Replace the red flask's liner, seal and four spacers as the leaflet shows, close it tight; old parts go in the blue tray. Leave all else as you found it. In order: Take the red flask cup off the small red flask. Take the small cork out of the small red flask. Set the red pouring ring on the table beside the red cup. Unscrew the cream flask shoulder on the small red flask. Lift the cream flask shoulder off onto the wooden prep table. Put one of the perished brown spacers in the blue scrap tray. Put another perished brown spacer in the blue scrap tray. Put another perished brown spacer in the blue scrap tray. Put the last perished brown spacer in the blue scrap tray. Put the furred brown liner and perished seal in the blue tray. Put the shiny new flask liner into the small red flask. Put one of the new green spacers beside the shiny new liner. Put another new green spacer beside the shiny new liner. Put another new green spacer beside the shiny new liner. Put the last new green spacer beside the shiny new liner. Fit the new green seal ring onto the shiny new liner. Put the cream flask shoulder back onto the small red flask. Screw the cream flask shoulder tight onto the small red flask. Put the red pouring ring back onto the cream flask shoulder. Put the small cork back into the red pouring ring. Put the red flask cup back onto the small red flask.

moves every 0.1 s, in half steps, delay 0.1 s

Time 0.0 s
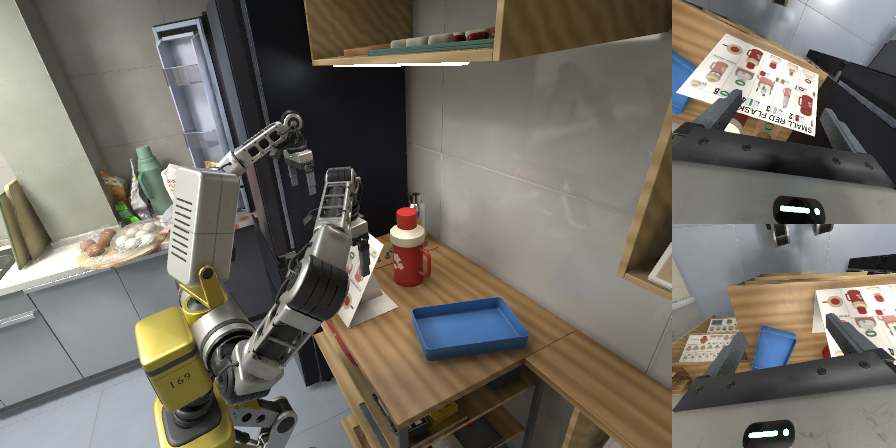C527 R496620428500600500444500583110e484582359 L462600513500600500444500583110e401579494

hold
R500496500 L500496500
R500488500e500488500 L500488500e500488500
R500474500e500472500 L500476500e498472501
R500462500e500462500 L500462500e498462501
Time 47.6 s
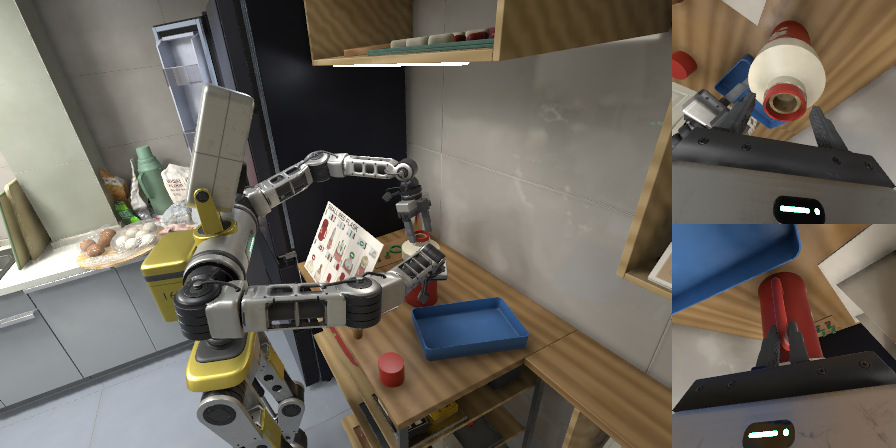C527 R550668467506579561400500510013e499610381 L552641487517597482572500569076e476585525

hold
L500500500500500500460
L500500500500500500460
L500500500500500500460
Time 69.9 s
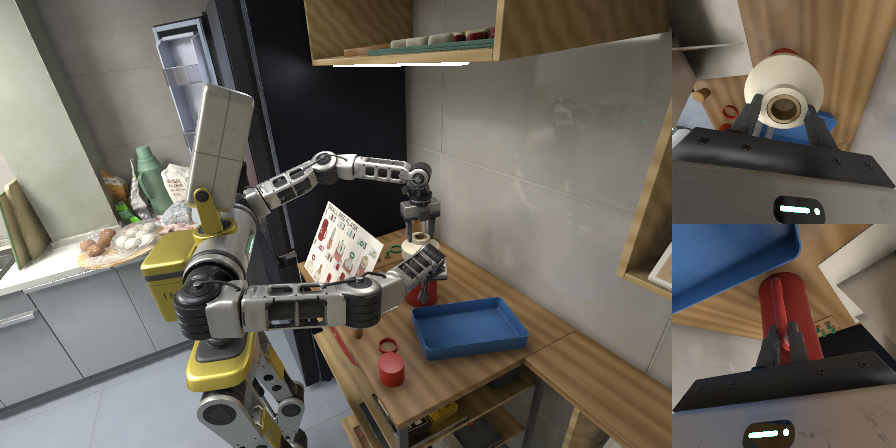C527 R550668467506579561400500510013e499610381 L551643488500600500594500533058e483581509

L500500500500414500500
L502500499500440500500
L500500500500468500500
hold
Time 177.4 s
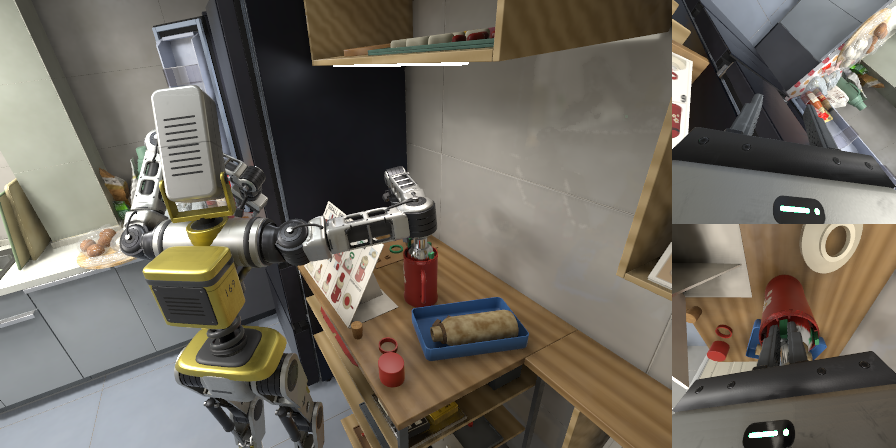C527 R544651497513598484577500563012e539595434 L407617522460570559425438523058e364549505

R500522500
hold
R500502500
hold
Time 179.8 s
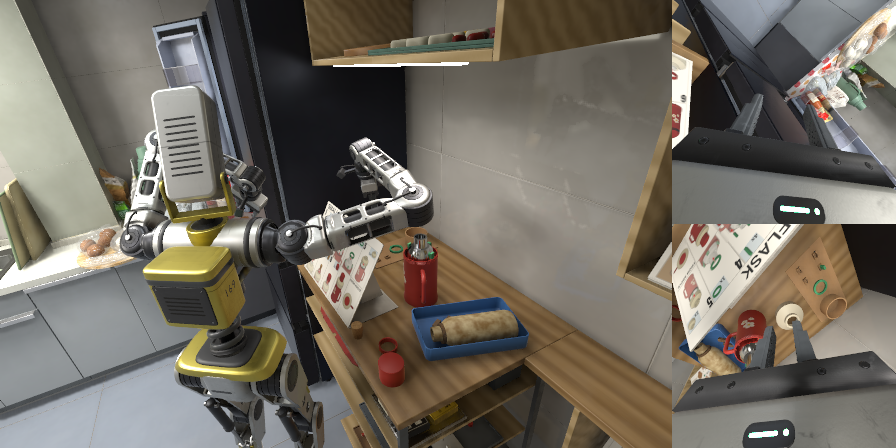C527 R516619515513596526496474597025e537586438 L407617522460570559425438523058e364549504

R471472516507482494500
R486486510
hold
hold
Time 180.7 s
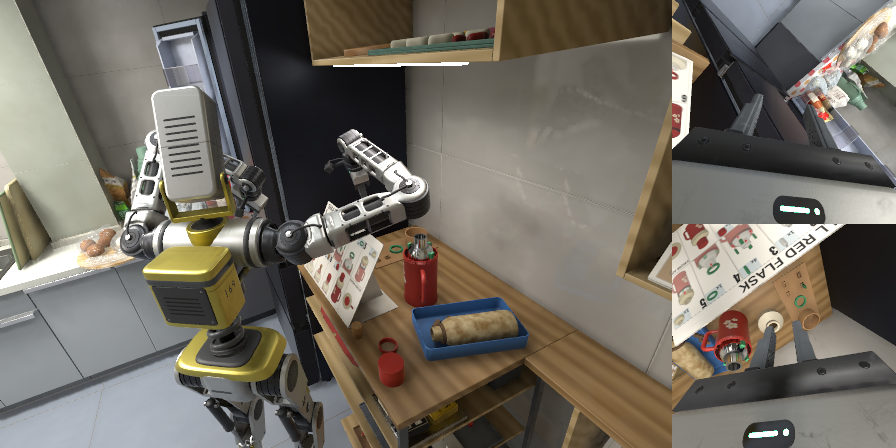C527 R511614517513594532485470594025e536584438 L408617522461570559425439524058e366549505

B500500472
R499500498 B500500466
L502500499 B500500460
R501500498 B500500453
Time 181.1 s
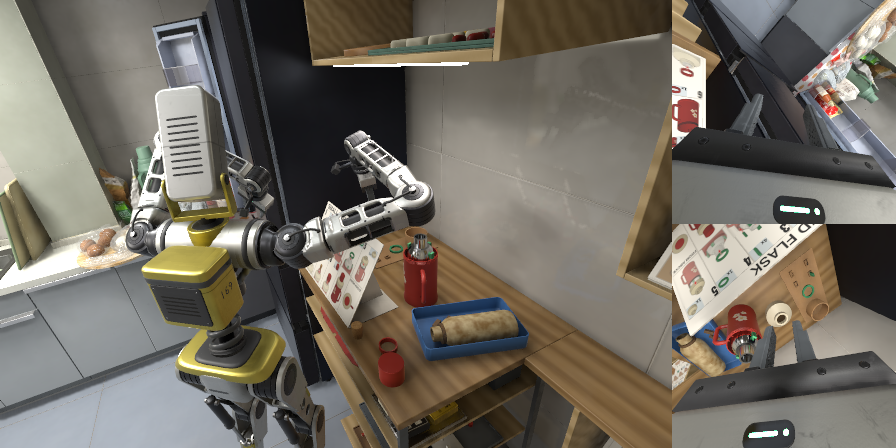C527 R519614507516594530493470595025e537584425 L417617522467570563427438531058e374549509

B500500447
B500500442
B500500438
B500500433
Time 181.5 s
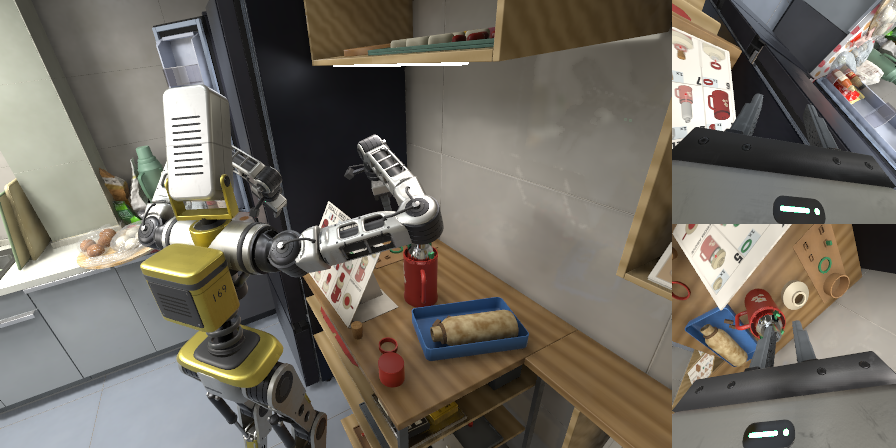C527 R531614487521594527509470595025e534584402 L433617519478570567434438542058e389549514

B500500429
B500500426
B500500423
B500500421
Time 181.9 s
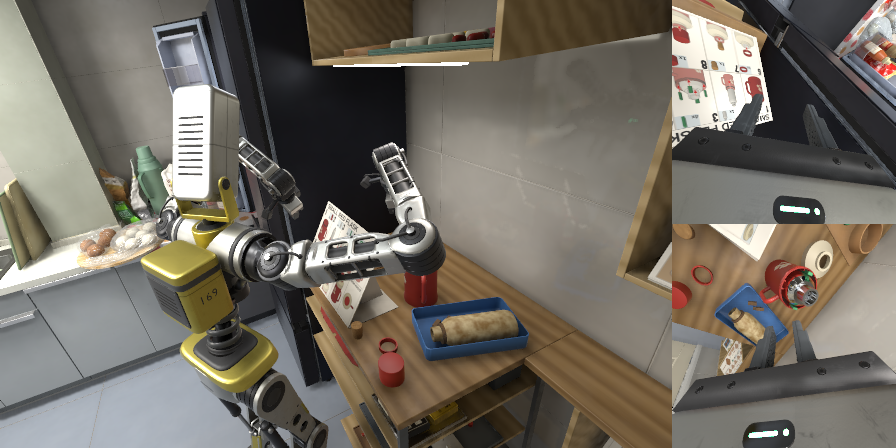C527 R540614458526594522530470591025e524584374 L452617511493570571445438556058e408549516

B500500419
R499500498 B500500418
B500500418
B500500418
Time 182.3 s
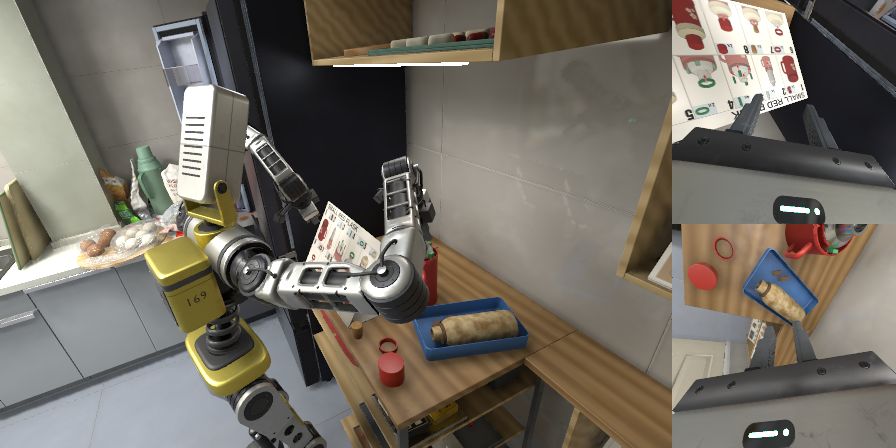C527 R543614424531594515552470580025e507585346 L471617497511570570460438568058e430549513

L500500500 B500500418
B500500420
B500500422
L500500500 B500500424
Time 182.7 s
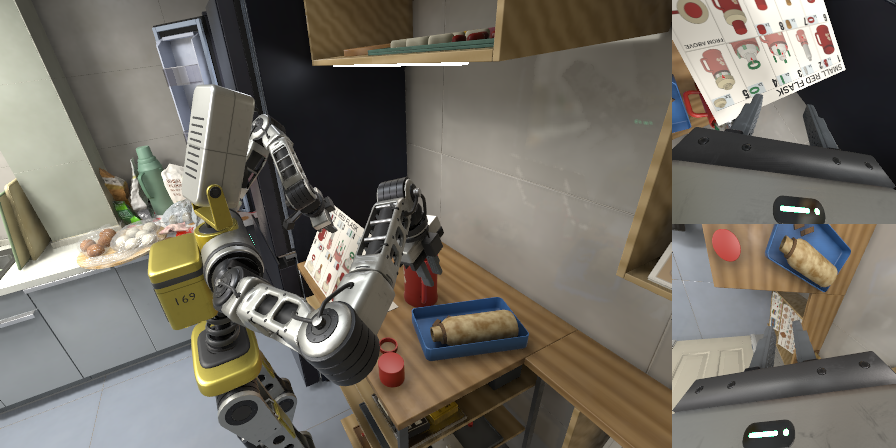C527 R538614390534594507570470565025e483585324 L486617480528570565478438576058e450549505

B500500427
B500500432
B500500436
R501500502 B500500440
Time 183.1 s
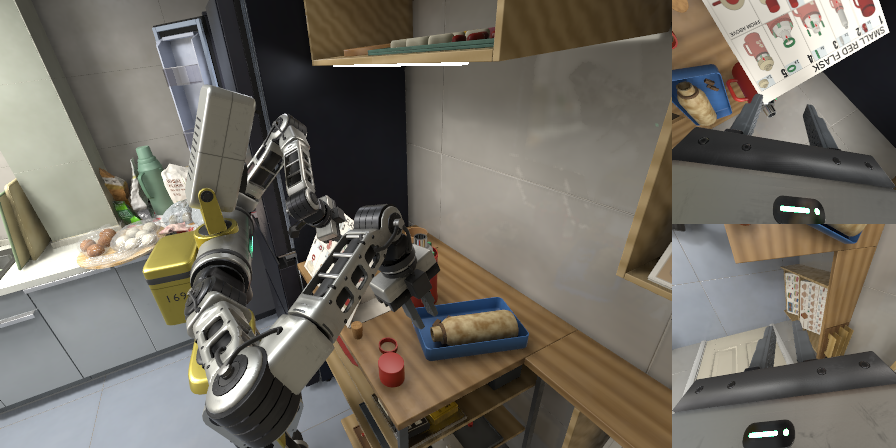C527 R526614363534594499583470548025e459585311 L495617461542570557496438579058e465549494

B500500445
B500500451
B500500457
B500500463
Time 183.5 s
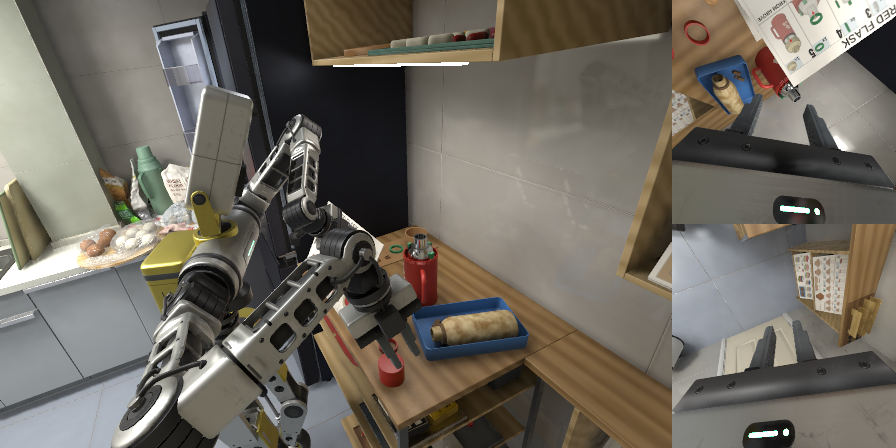C527 R514614344534594493589470534025e440585304 L499617446551570550509438578058e475549484

R502500501 L501500502 B500500469
Re498492501 B500500476
B500500483
L499500502 B500500490
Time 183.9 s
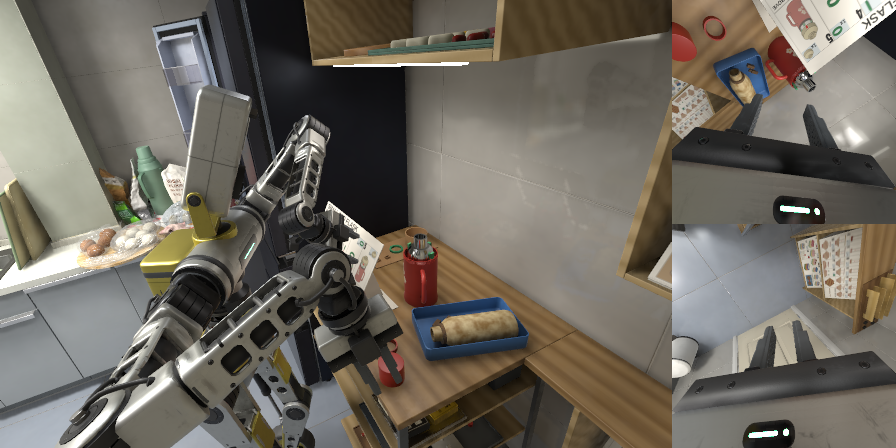C527 R505614335533594490592470525025e430583302 L500616438555570545516438577058e479549479

R501500502
hold
hold
hold
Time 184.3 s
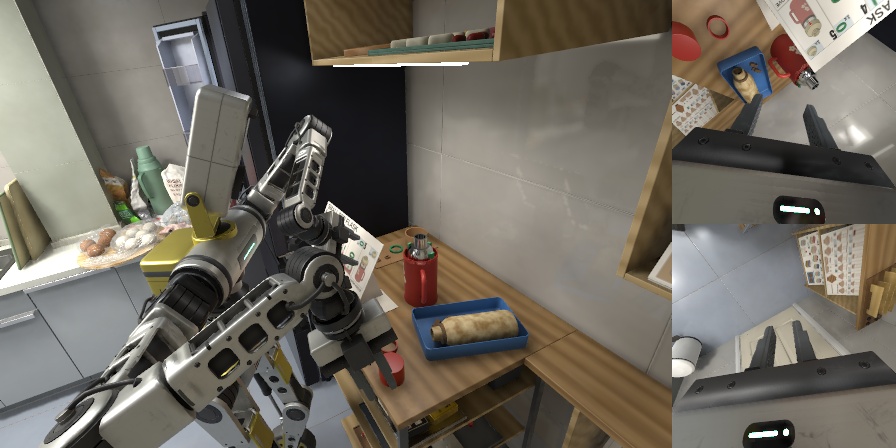C527 R505614335533594490592470525025e429583302 L500617438555570544516438577058e479549479

L503506518489488499470e486484516
L507510542478474495500e480480543
L512506567467458492500e488492578
L517502587458446490500e490506608
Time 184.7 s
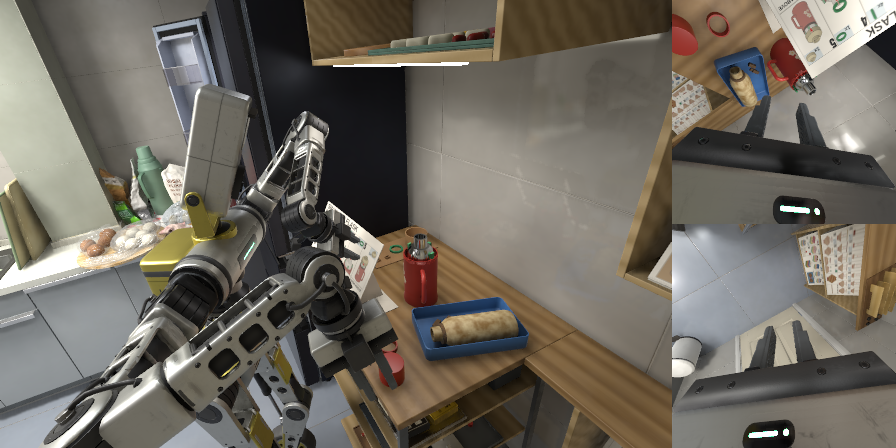C527 R505614335533594490592470525025e429583302 L501618444551574544504447585028e476547488

L521502596458442490500e484514620
L524500597461440492500e482526619
L528502596465440495500e483542614
L530506598470442496500e476546604
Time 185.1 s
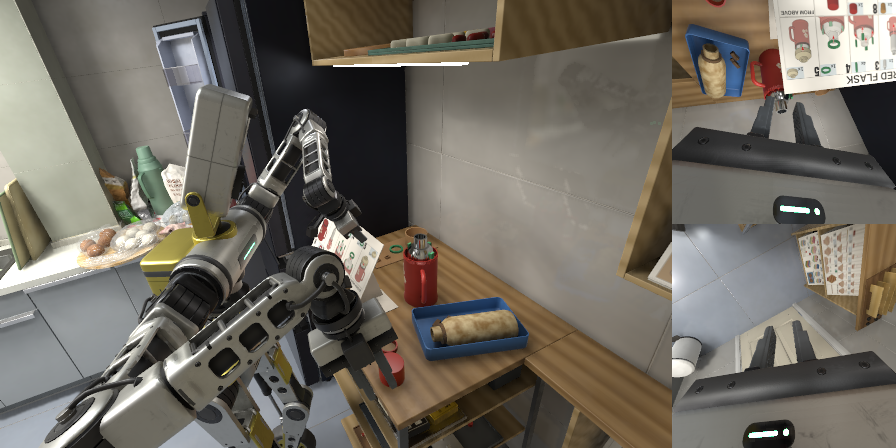C527 R505614335533594490592470525025e429583302 L506618465537584538461477589028e473553515

L532510597474444495500
L532512595476446494500
L531518593478446495500
L531522593481446499500
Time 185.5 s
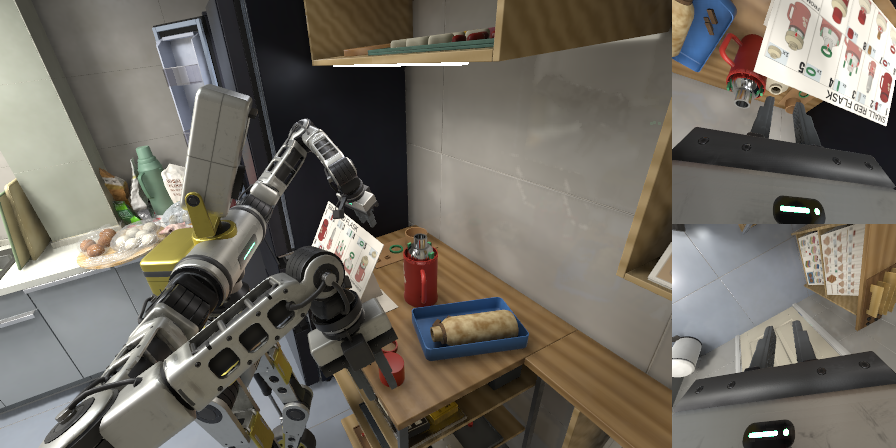C527 R505614335533594490592470525025e429583302 L513621486525591533426496567028e466564533

L531528593483448498500
L529534592485450498500
L526538590487452499500e485556537
L526540588490454501500e489554530
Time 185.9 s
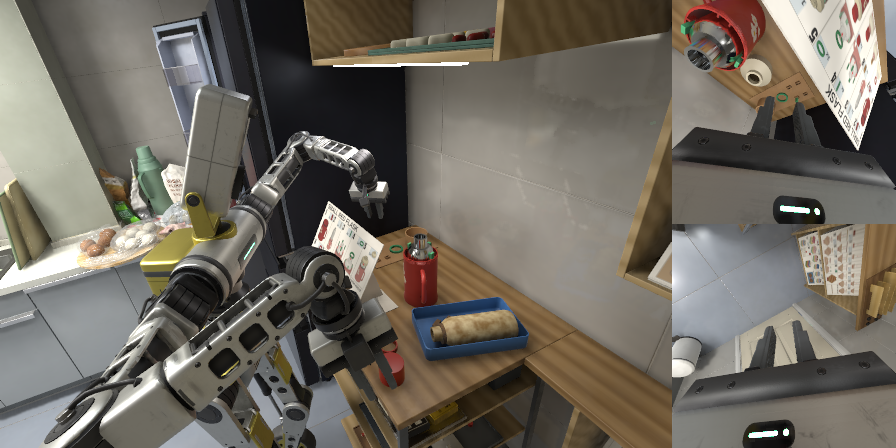C527 R505614335533594490592470525025e429583302 L520627507513595528406503533028e462576543

L523546587492456500500e490548523
L521550586492458500500e491544519
L518554582494458502500e495540514
L515558581496460501500e500534508
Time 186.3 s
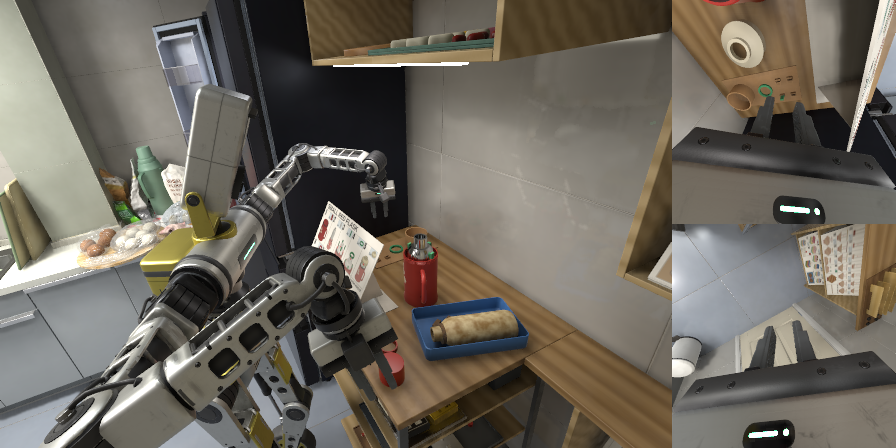C527 R505614335533594490592470525025e429583302 L525638526503597524400503499028e460585548

L515564579496464501500e500530506
L510568578496466501500
L507570573498470501500
L504572569498476501500e507532502
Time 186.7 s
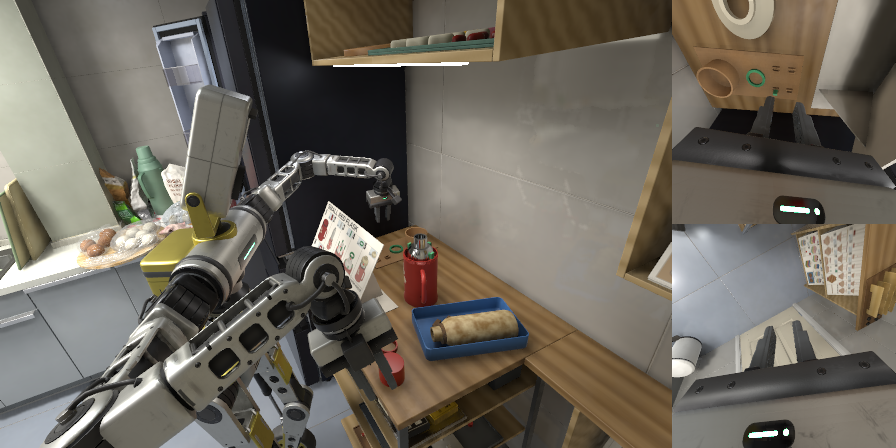C527 R505614335533594490592470525025e429583302 L527655546494598520405501468028e461591548

L499576566498484501500e504528501
L497582565
L495578559
L491576550
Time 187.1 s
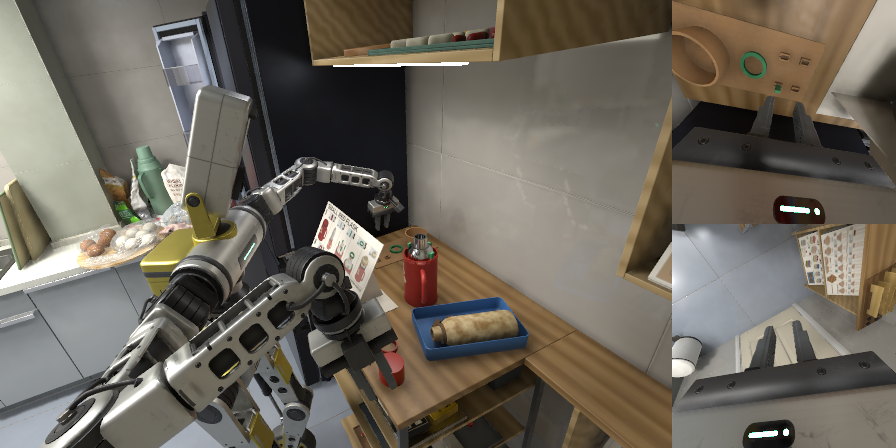C527 R505614335533594490592470525025e429584302 L527670559492598519408500461028e462597548

L491560537
L492540523
Re500498500 L496520509e498514501
L499506502
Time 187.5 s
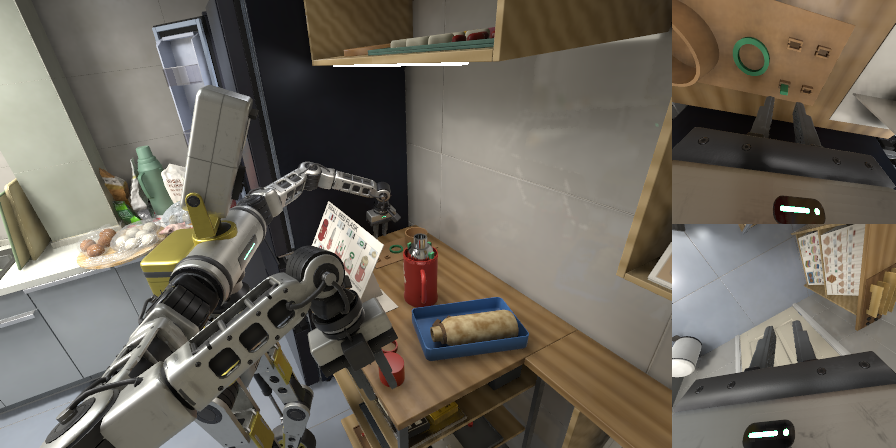C527 R505614335533594490592470525025e429583302 L525682566492598519408500462028e463601548

hold
L500500500
L500504500
L499520502
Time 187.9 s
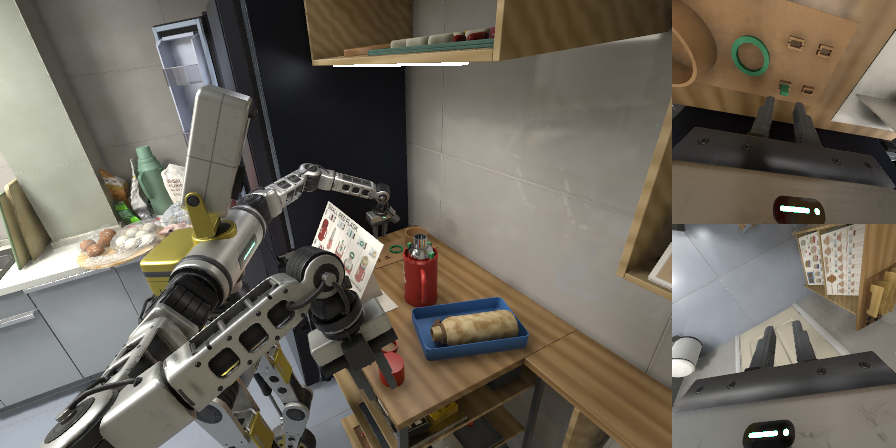C527 R505614335533594490592470525025e429583302 L525683566492598519408500462028e463602548

L499536502
L499544504
L499544504
L499534502
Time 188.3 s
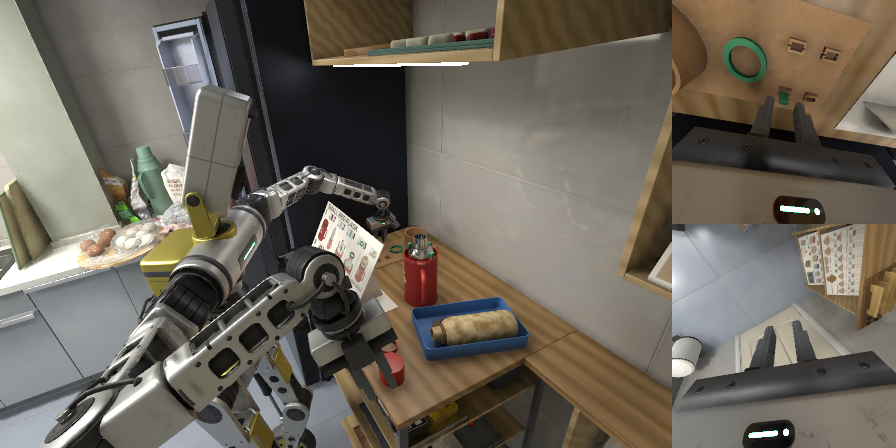C527 R505614335533594490592470525025e429583302 L524692567492598519408500462028e465605547

L500524500
L501512502
hold
hold
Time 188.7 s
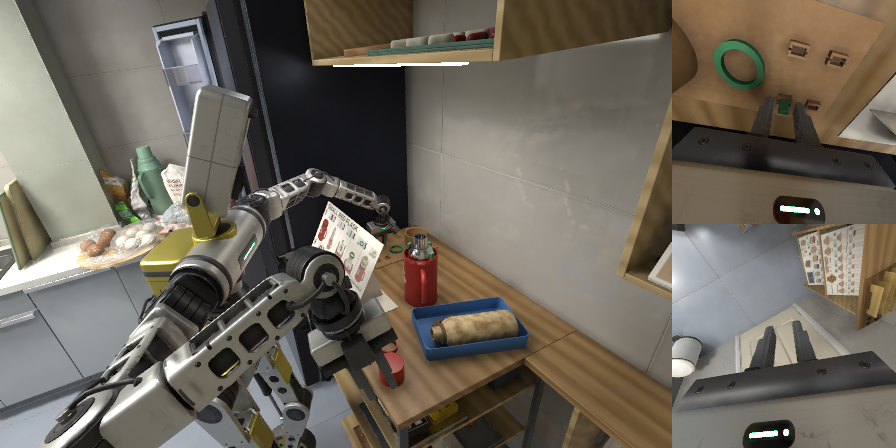C527 R505614335533594490592470525025e429583302 L525694567492598519408500462028e466606546

L500500500500500500472
hold
hold
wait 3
L500482500
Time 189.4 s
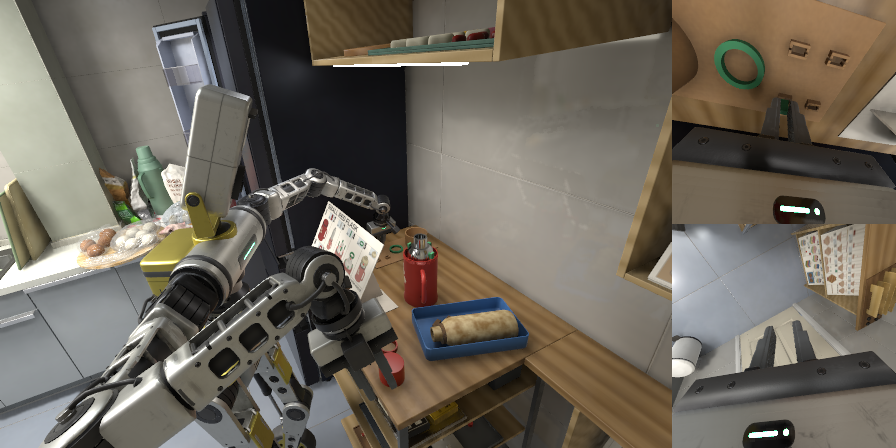C527 R505614335533594490592470525025e429583302 L525694567492598519408500462012e466606546

L500462500
L499448496
L501440487501502502500
L507428471501510502500
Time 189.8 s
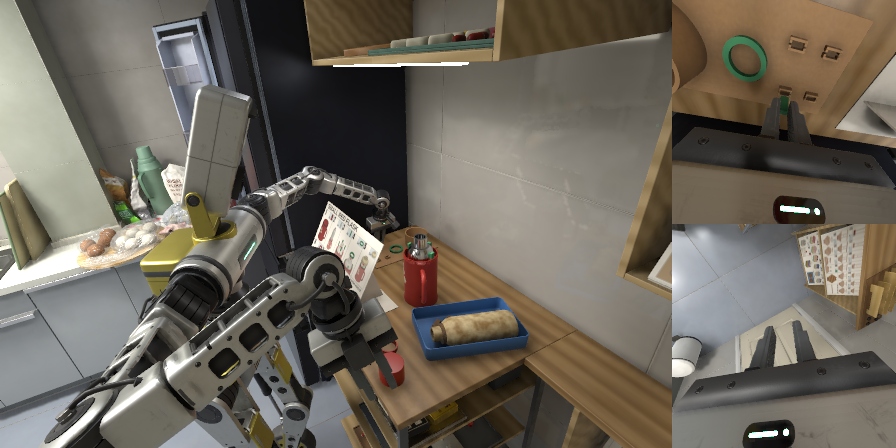C527 R505614335533594490592470525025e429583302 L524686567492598519408500462012e463602548

L510420454500520500500
L511420441500526500500
L515424432500528500500
L516430427501530502500
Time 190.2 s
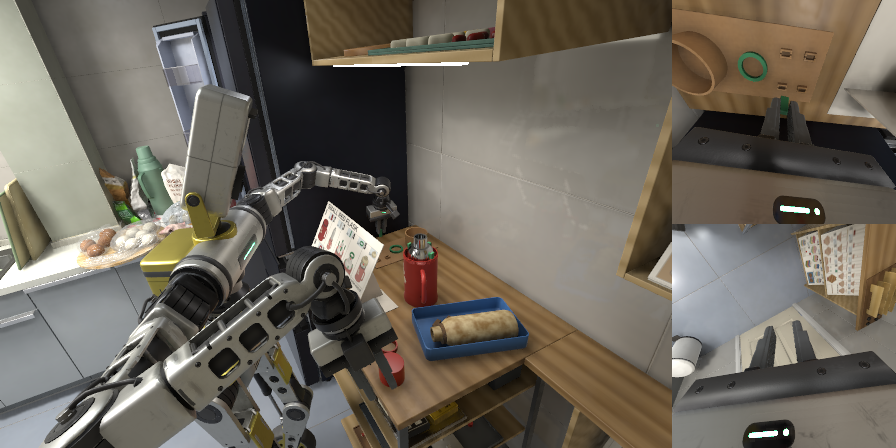C527 R505614335533594490592470525025e429583302 L527668556496598520403501477012e459598550

L516436421501530502500e511478493
L517442417500532500500e516476490
L519446414498532501500e524472483
L518450412499532502500e528476480
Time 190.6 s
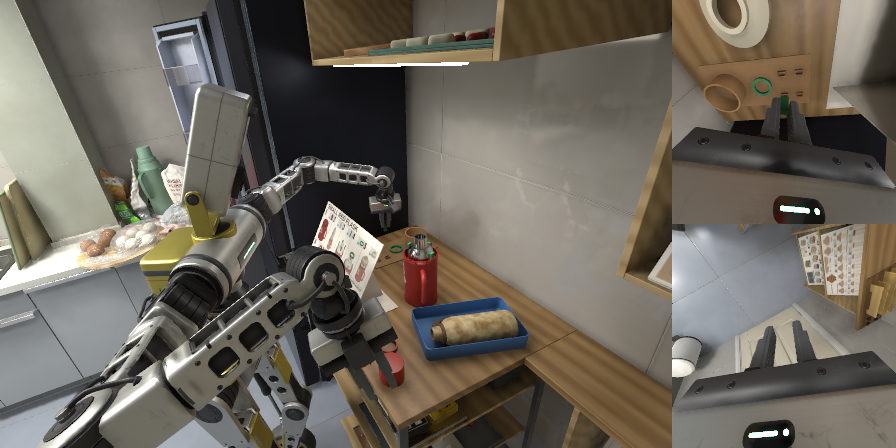C527 R505614335533594490592470525025e429583302 L531653535501598521400500504012e463593548

L520454410500534500500
L518460406500536500500
L518464404500536500500
L520468404500536500500
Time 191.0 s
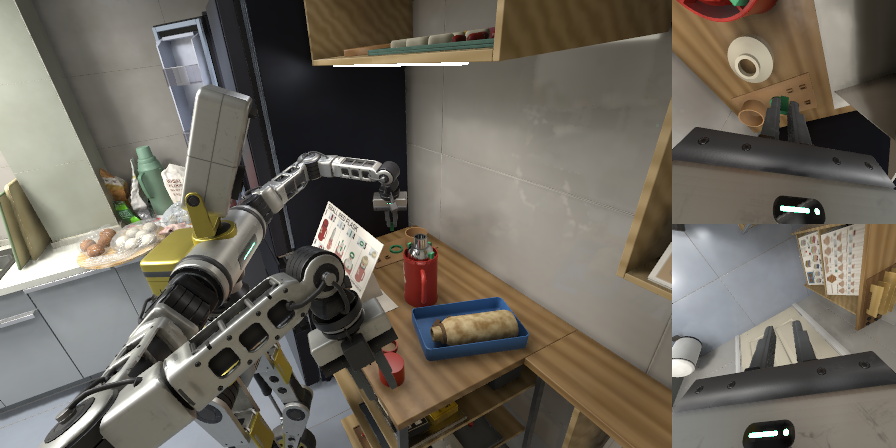C527 R505614335533594490592470525025e429583302 L535644518506598521404500528012e470588542

L519472402498538501500
L519480400498540501500e542476456
L519488400500542500500
L520500406500544500500
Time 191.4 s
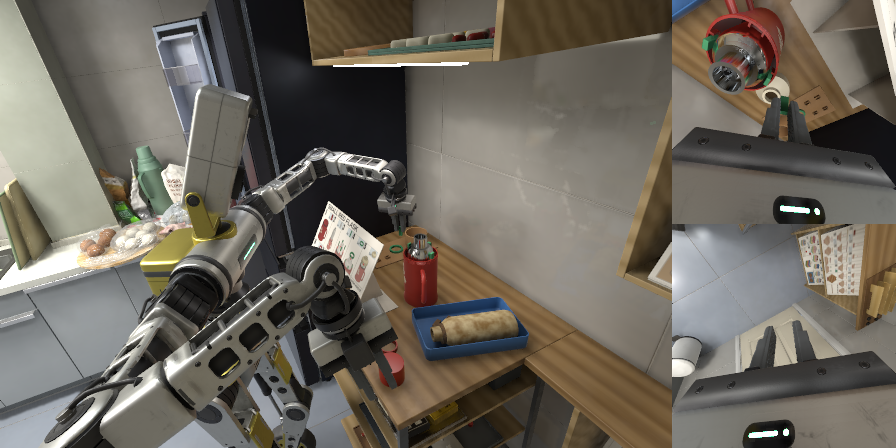C527 R505614335533594490592470525025e429583302 L539639496511598518416500555012e480583532

L518514419498542501500
L511526447498532501500
L503532474500520500500
L502522491499510498500
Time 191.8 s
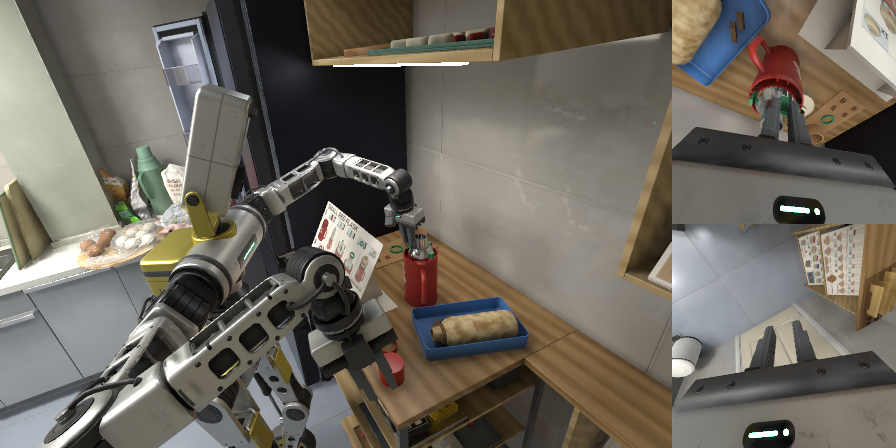C527 R505614335533594490592470525025e429583302 L542643481515598514434499576012e485585526

hold
hold
hold
L500512500
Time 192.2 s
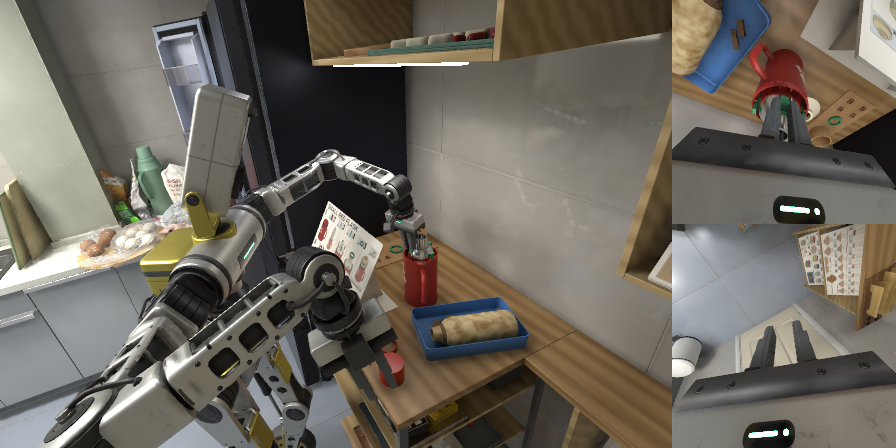C527 R505614335533594490592470525025e429583302 L542645480516598513437500577012e485585526

L501524502
L499532502
L500530500
L500526500
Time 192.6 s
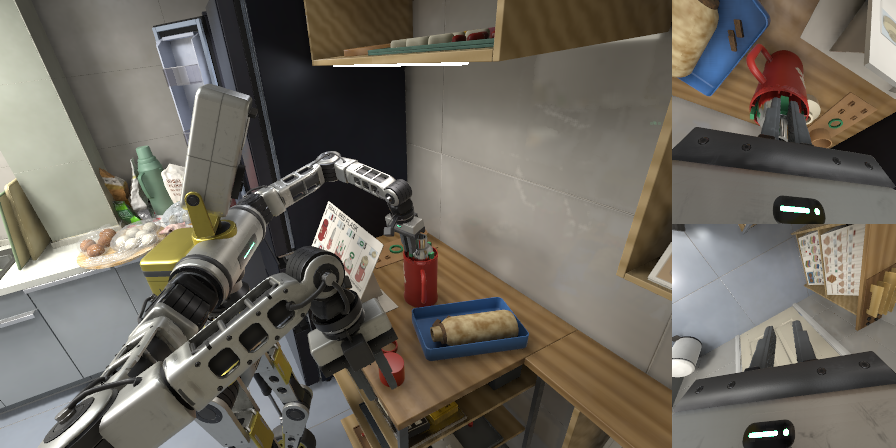C527 R505614335533594490592470525025e429583302 L542650480516598513436500577012e485588526

L500522500
L500512500
L500504500
hold
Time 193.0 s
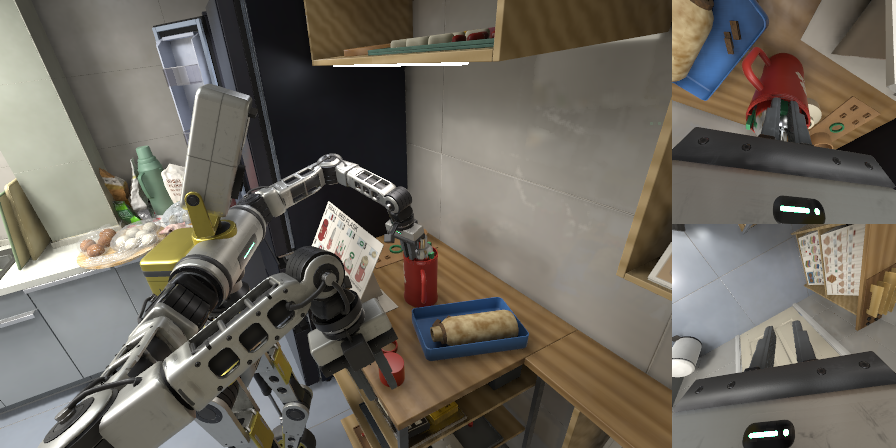C527 R505614335533594490592470525025e429583302 L542654480516598513436500577012e486589526

hold
L500500500501500502513
hold
hold
hold
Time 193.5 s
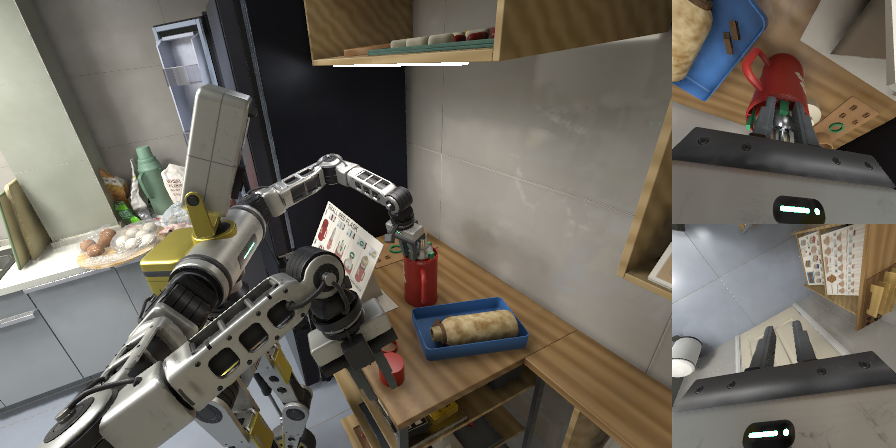C527 R505614335533594490592470525025e429583302 L542654480515598514436499577025e486589526

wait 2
L500482500
L500460500
L501442502
L502432508e488468503
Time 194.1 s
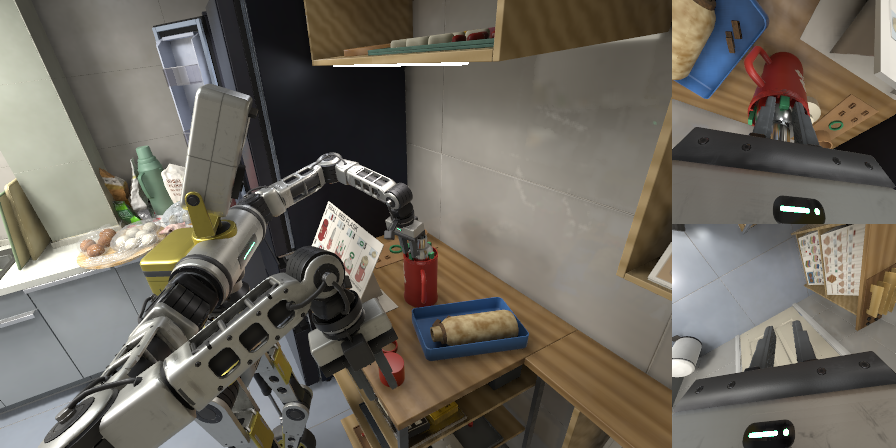C527 R505614335533594490592470525025e429583302 L542648480516598513436499577025e485586526

L501430529
L500436554500498500500
L498460579498488501500
L497486598498476501500
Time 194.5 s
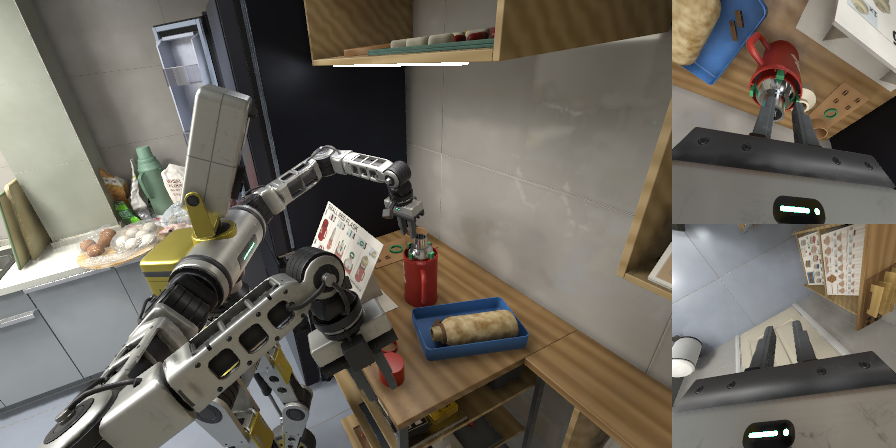C527 R505614335533594490592470525025e429583302 L542633491515598513434500575025e480582532

L495510605501466502500
L492526603501460504500
L491538600501458502500
L493546597501458502500e474518526
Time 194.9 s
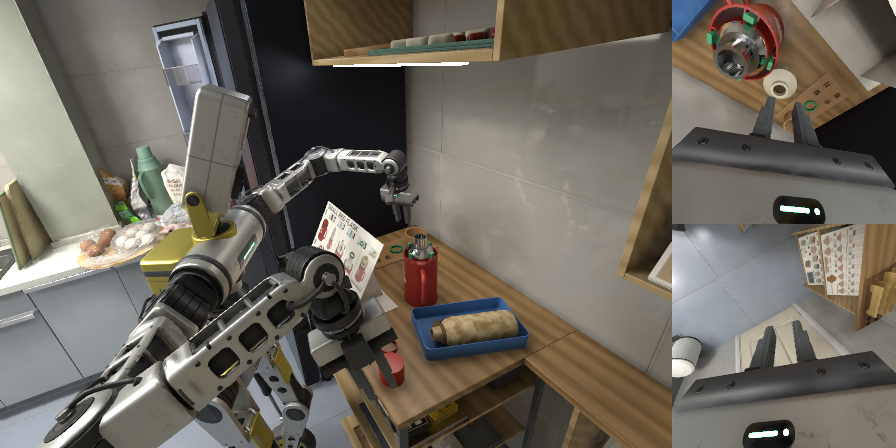C527 R505614335533594490592470525025e429583302 L541636511510598516417499556025e472587540

L494552593501460502500
L495556588502460501500
L494564585502460501500
L493568583504460499500
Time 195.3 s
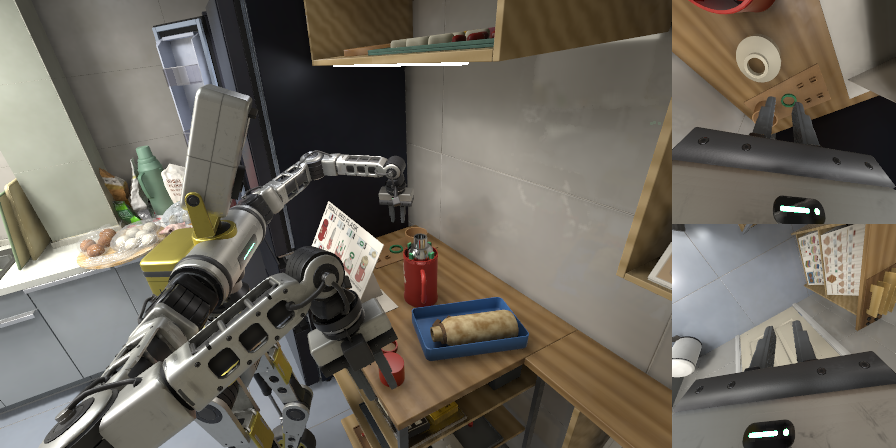C527 R505614335533594490592470525025e429583302 L539648532503598519404497528025e469592543

L492570579504460499500
L493574576504460499500
L496578571506462498500
L495580566506462500500
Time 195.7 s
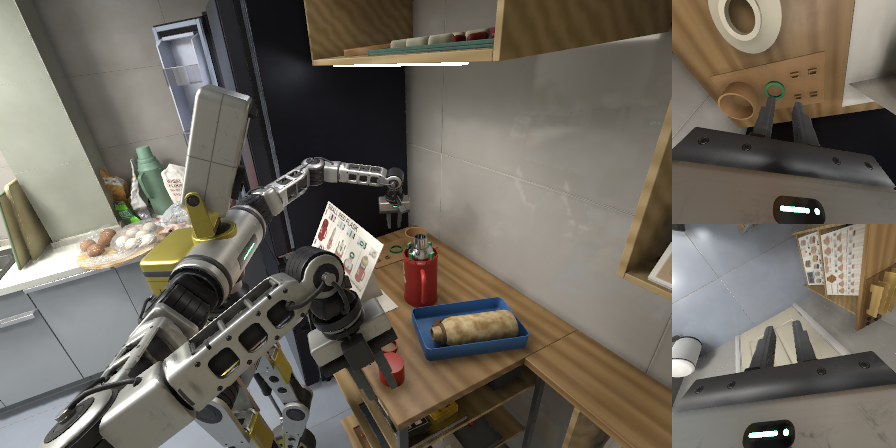C527 R505614335533594490592470525025e429583302 L538665549497598521400497497025e470598544

L495582559506460498500
L495580551508462498500
L495564536508468498500
L497544521506474498500
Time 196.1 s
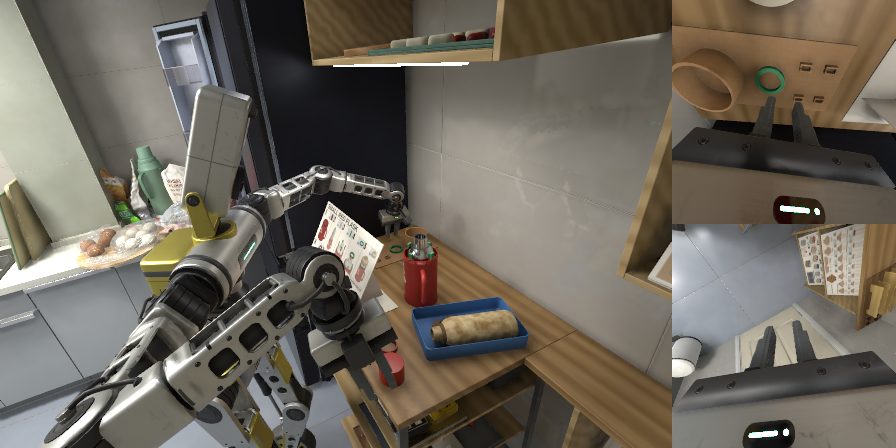C527 R505614335533594490592470525025e429583302 L536682562490596525405498468025e475605539

L501522510
L501506502500496500500
hold
hold
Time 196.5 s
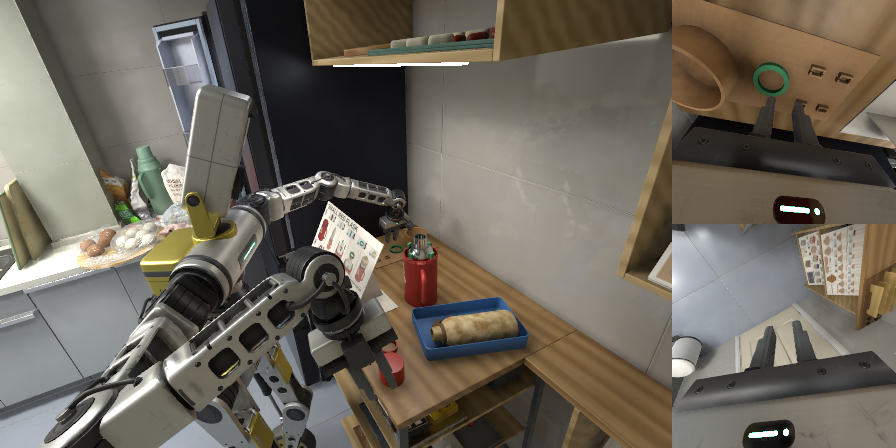C527 R505614335533594490592470525025e429583302 L536686564488596525409499459025e477607538

L499520502
L498538507
L498546507
L499544504
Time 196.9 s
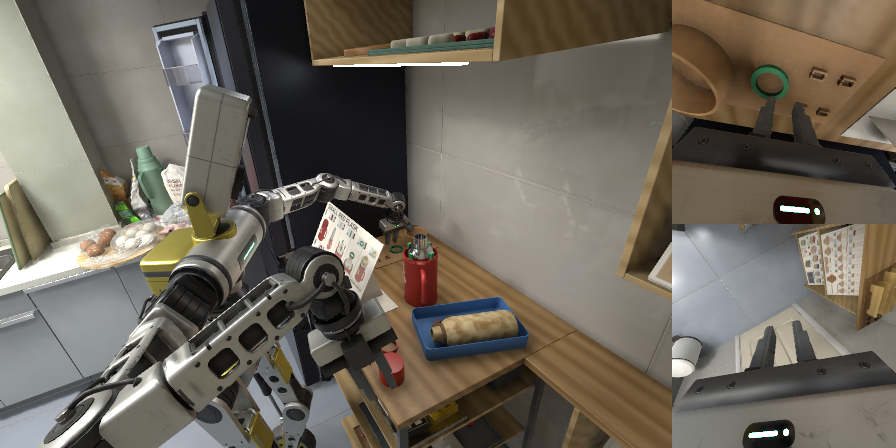C527 R505614335533594490592470525025e429583302 L536692565488596525409499459025e478611536

L497534505
L499524502
hold
L500504500
